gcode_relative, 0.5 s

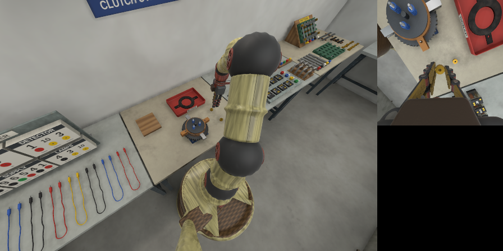R 449 -350 185, -1 0 -100, 92 -39 -1, 25. Camera 34 148 880, 44 -29 -85, -55 -83 0

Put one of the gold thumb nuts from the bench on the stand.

G91 G1 X-1.8 Y109.7 Z0.2 A0.0 B-0.3 C40.9 S15.3
